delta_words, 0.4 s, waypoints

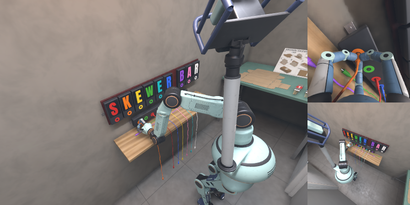R -197 795 891, -60 5 80, 68 -50 54, 6, tips 0 -13 131, 9 5 132, -9 6 132. Base. Camera 1661, -6 56 83, 99 10 0

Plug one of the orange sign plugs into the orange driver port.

R near 2 tipaway 0 open 13t500522480i472484465m529483465 B500500500
